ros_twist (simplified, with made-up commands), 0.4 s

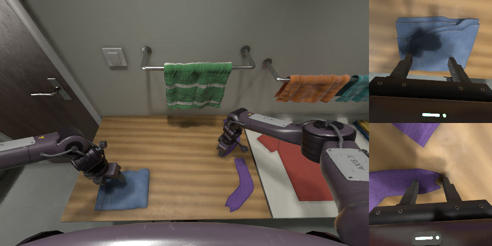R 521 -215 794, 0 0 -100, -73 68 0, 49. L 332 305 905, 0 0 -100, 1 -100 0, 73. Base. Head 0 52. Camera 130 2 1554, 61 0 -79, 0 -100 0

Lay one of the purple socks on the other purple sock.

right_twist: {linear: {x: 0.005, y: -0.004, z: 0.001}, angular: {x: 0.01, y: 0.00, z: 0.00}}
right_gripper: {position: 0.037}
left_twist: {linear: {x: 0.000, y: 0.000, z: 0.000}, angular: {x: 0.00, y: 0.00, z: 0.00}}
left_gripper: {position: 0.073}
cmd_vel: {linear: {x: 0.000, y: 0.000}, angular: {z: 0.000}}
head: {pan: 0.00, tilt: 0.00}
